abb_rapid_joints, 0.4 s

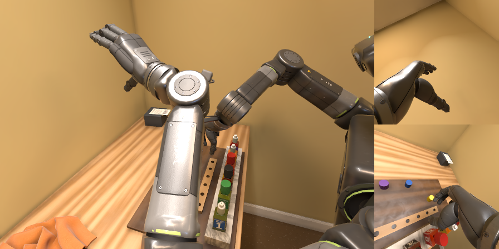R joints 129 1 -102 93 85 -93 114, 491 55 164, -1 0 -100, 90 -43 -1, 41, tips 15 19 124, 24 75 125, 6 75 126, -10 40 66, -21 39 60. L joints 103 59 -55 113 20 -56 60, 604 275 487, 94 0 -34, -34 0 -94, 96, tips 15 12 123, 21 -106 124, 4 -106 125, -13 -107 122, -28 -104 102. Torso joints 173. Camera 199 527 574, 55 -68 -49, -78 -62 -2
T_ROB_R: MoveAbsJ [128.6,1.4,-102.5,93.4,84.8,-92.7,114.2], vmax, fine, tool0;
T_ROB_R: g_MoveTo 41.4;
T_ROB_R: Set_thumb [14.7,18.6,124.3];
T_ROB_R: Set_index [23.8,74.5,125.3];
T_ROB_R: Set_middle [6.2,75.4,125.7];
T_ROB_R: Set_ring [-10.1,40.0,66.1];
T_ROB_R: Set_little [-21.0,38.7,59.9];
T_ROB_L: MoveAbsJ [103.4,58.6,-54.9,112.9,19.6,-56.4,60.4], vmax, fine, tool0;
T_ROB_L: g_MoveTo 96.0;
T_ROB_L: Set_thumb [15.1,12.0,123.1];
T_ROB_L: Set_index [21.1,-105.7,124.2];
T_ROB_L: Set_middle [4.0,-106.2,125.3];
T_ROB_L: Set_ring [-12.5,-106.9,121.6];
T_ROB_L: Set_little [-28.1,-104.4,102.2];
Set_torso [172.8];

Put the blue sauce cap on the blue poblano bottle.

T_ROB_R: MoveAbsJ [117.9,5.9,-102.0,83.0,75.4,-65.1,67.9], vmax, fine, tool0;
T_ROB_R: g_MoveTo 41.3;
T_ROB_R: Set_thumb [14.6,18.8,124.3];
T_ROB_R: Set_index [23.9,74.6,125.2];
T_ROB_R: Set_middle [6.2,75.2,125.7];
T_ROB_R: Set_ring [-10.2,40.1,66.0];
T_ROB_R: Set_little [-21.0,39.1,59.6];
T_ROB_L: MoveAbsJ [102.9,58.8,-54.9,113.1,19.2,-56.2,60.8], vmax, fine, tool0;
Set_torso [175.0];
